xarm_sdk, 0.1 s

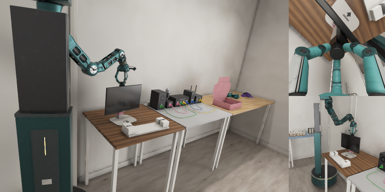R 380 -454 1103, 0 0 -100, -71 70 -1, 32, tips 0 -24 151, 21 12 152, -21 12 152. Base. Camera -1034 -208 1408, 92 -29 -27, -27 -96 11
arm.set_servo_cartesian([380.2, -454.1, 1103.1, -179.6, 0.0, -134.4])
arm.set_gripper_position(185)
arm.move_thumb(0.0, -24.4, 151.5)
arm.move_index(21.0, 12.1, 151.8)
arm.move_middle(-21.3, 12.3, 151.5)
base.move(0.0, 0.0, 0.0)

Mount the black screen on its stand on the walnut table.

arm.set_servo_cartesian([380.0, -453.7, 1101.9, -179.8, -0.2, -112.9])
arm.set_gripper_position(199)
arm.move_thumb(0.0, -25.5, 151.5)
arm.move_index(21.7, 12.4, 151.7)
arm.move_middle(-22.1, 12.9, 151.4)
